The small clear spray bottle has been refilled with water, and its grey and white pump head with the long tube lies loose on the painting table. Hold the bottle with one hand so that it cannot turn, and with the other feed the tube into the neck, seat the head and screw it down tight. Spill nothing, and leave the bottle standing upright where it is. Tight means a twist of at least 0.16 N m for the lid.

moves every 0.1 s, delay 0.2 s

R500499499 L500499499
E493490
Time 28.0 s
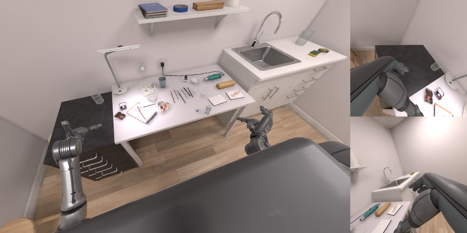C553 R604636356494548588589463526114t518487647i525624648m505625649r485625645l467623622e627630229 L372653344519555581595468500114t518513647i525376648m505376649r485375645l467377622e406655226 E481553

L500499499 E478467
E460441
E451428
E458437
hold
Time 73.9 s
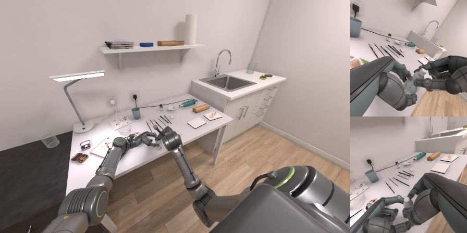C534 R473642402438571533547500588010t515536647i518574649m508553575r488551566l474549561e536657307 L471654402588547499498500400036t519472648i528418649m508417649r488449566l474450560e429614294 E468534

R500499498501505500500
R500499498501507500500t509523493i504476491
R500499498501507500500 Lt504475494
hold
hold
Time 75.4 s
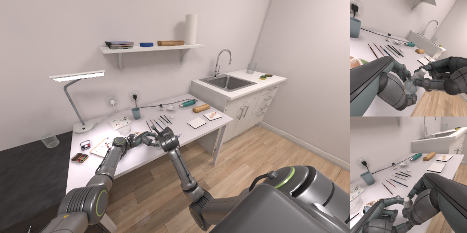C534 R473642402440571538554500584010t515536647i518574649m508553575r488551566l474549561e532657305 L471654402588547498497501400036t518472648i528418649m507417649r488449566l474450560e429613294 E468534

hold
hold
R500498499500500500500t509522493i504478491 L499500498500498500500t504483496i499510497m500510496
R500498499500499500500t509519495i503480493 L499501498499497499500t501495499i500503499m500503499
R501498500500496500500t509518495i503482493 Lt500501500i500499500m500499500
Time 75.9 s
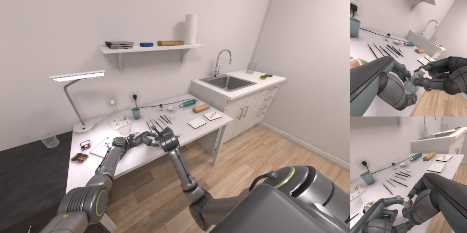C534 R473642402440571538553500585010t517536647i518574649m508553575r488551566l474549561e532657304 L471654402588547498497501400037t518472648i528418649m507417649r488449566l474450560e429613294 E468534

R501498500500494500500t508517496i502483494 L499500498
R501498500500491500500t505516496i502484495 L499498498i499499500m500499500
R500498500500488500500i502485495 L499496498t500500499i500499500m500499500
R500497500500487500500t502515496 L494493497t500502500i500496500m500497500
R501496500500487500500t501509498i501490497 L488490497t500507500i500493500m500493500r500501502l500501502
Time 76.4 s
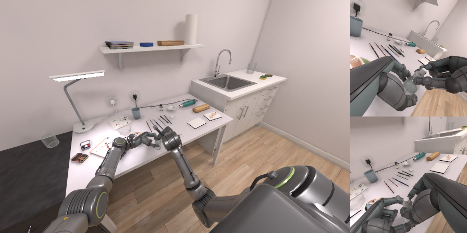C534 R473642402437571532545500589011t521535648i518574649m508553575r488551566l474549561e537657308 L471654402588547499499500400041t518474648i528416649m507415650r488449566l474450560e429615293 E468534

R501493500500488500500t500508498i501492498m500500499 L478485497t500511501i500491500m500491500r500502508l501502506
R502491500500490500500t499505499i501494499 L471482498i500491499m500491499r500501506l501502504
R506489502500493501500t499506499 L466479498t500504500i500494500r500501503l501502506
R512488505500495501500t499505499m500500501 L466479498r500500502l500501505
R521489509t500507498i501493497 L469481498r500500502
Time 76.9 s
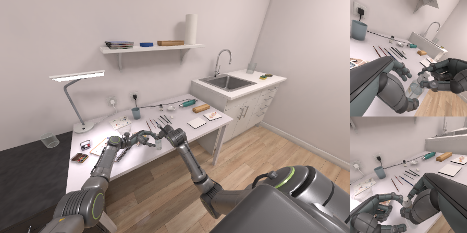C534 R473640402433571522532500595012t521534648i518574649m508553574r488551566l474549561e545656313 L464650402588547499499500400063t518485648i528405649m507405649r488451573l474453565e426615292 E468534

R529490513t500509498i501491497 L476485497r500500502
R538493517t500511497i501490497 L485490497r500500502l501500502
R544495520t501512497i502489497 Lr500500502l501500501
R548497522t501514496i502487496 Lr500500502
R550498523t501515496i502485495 Lr500501502
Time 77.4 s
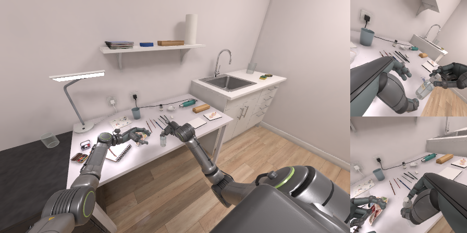C534 R483637407432571520529500596012t519534648i518574649m508553575r488551566l474549561e560652322 L454644402588547499499500400064t518485648i528403649m507403649r488451576l474454571e419613293 E468534

R551499524t501514496m500500499
R551498524
R551498523
R551498523
R551499523501500500500
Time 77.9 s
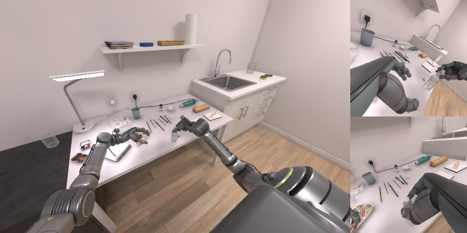C534 R503637416432571520529501596011t519534648i518574649m508553574r488551566l474549561e586641329 L453644402589547499499500400064t518485648i528403649m507403649r488452578l475453571e418613293 E468534

R549499523
R545501520
R539503517
R530506513
R522508509
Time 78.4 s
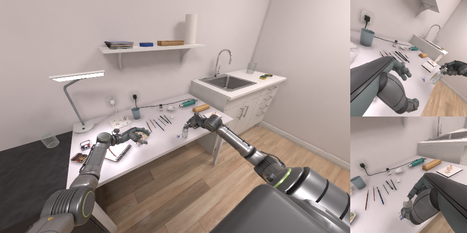C534 R522637426432570520529500596011t519534648i518574649m508553574r488551566l474549561e608627331 L453644402589547499499500400064t518485648i528403649m507403649r488452578l475453571e418613293 E468534

R513508505
R507508502
R503505500
R501503499t500514496
R500501499
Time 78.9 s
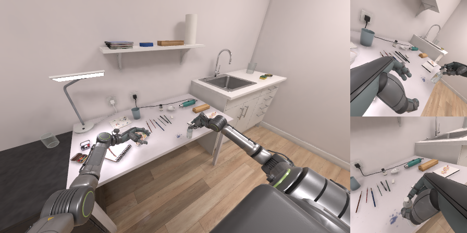C534 R529641429432570520529500596011t519534648i518574649m508553574r488551566l474549561e614623329 L453644402589546499499500400064t518485648i528403649m507403649r488452578l475453571e418613293 E468534

hold
R500499499500501500500
hold
R500499499
hold
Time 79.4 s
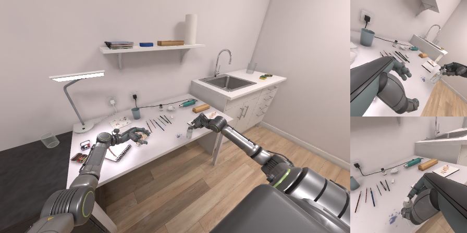C534 R529642429432570521529500596011t518534648i518574649m508553574r488551566l474549561e614624329 L453644402589546499499500400064t518485648i528403649m507403649r488452578l475453571e418613293 E468534

R500500499500499500500t500507498i501493498
Rt499500500i500499500
R500499499t500499500i500501500
R500499499500499500500
Ri500501500
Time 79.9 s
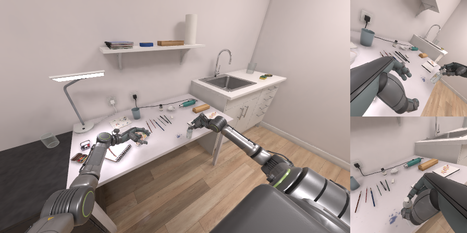C534 R529642429432570520529500596013t518532648i518575649m508553574r488551566l474549561e614624329 L453644402589546499499500400064t518485648i528403649m507403649r488452578l475453571e418613293 E468534

R501497498t500499500i500501500
R504494497t500495500i500505500m500500501r500500501
R507491496t499490500i500511500m500500502r500499502l501497503
R511486495i500511500m499497509r500497507l501498506
R516481493500501500500m499498509r500498505l500499505
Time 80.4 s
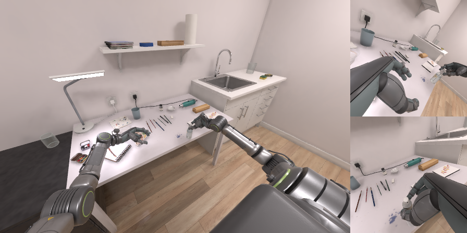C534 R531641429432570520528500596022t518527648i518581649m508553575r488551567l474548561e616622329 L453644402589546499499500400064t518485648i528403649m507403649r488452578l475453571e418613293 E468534

R522475492t500499500m500499509r500497505l500500503
R527471490m500501506r500498504l500500502
R529469490
R528470490r500500502l501500502
R523473492r500501502l501500502
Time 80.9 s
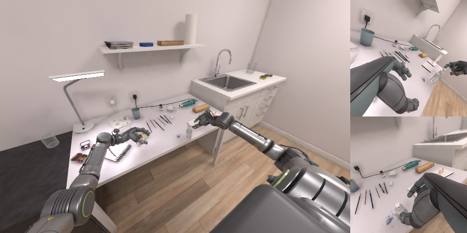C534 R538633427432570521529500596029t518523648i518588649m508551587r488547575l474547567e624613328 L453644401589546499499500400064t518485648i528403649m507403649r488452578l475453571e418613293 E468534

R517479493
R511486495r500501502l500500502
hold
hold
hold
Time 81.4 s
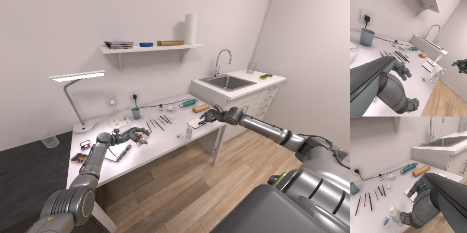C534 R546625424432570520529500596029t518523648i518588649m507552588r488548579l474547570e636593327 L453644402589546499499500400064t518485648i528403649m507403649r488452578l475453571e418613293 E468534

hold
hold
hold
R501498498
hold
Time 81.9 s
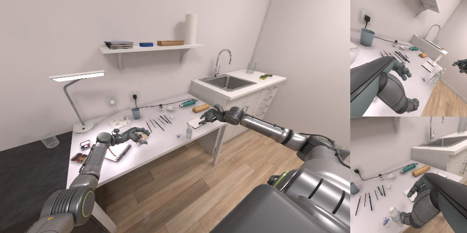C534 R546624424432570520529500596029t518523648i518588649m507552588r488548579l474547571e637593327 L453644402589547499499500400064t518485648i528403649m507403649r488452578l475453571e418613293 E468534

hold
hold
hold
hold
hold
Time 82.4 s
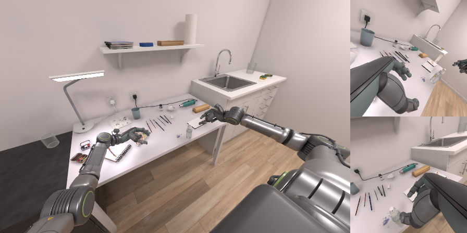C534 R546624424432570520529500596029t518523648i518588649m507552588r488548579l474547571e637593327 L453644402589547499499500400064t518485648i528403649m507403649r488452578l475453571e418613293 E468534

hold
hold
hold
hold
hold
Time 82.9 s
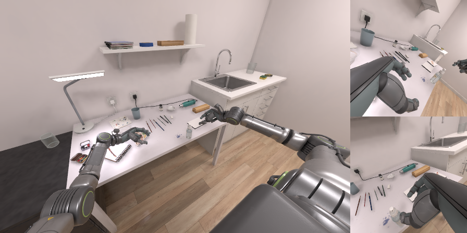C534 R546624424432570520529500596029t518523648i518588649m507552588r488548579l474547571e637593327 L453644402589546499499500400064t518485648i528403649m507403649r488452578l475453571e418613293 E468534

done
